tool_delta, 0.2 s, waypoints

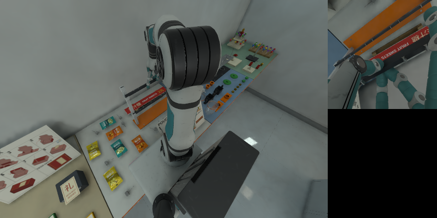R -52 473 581, -1 100 1, -68 -1 73, 4, tips 0 -10 146, 89 -29 145, 6 8 145, -6 8 146, -90 -29 145. Base. Camera 864, 0 82 57, 100 0 0

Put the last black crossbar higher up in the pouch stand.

R500500506500500500499t500522484i500500500m489485488r510485488l500500500 B500500500
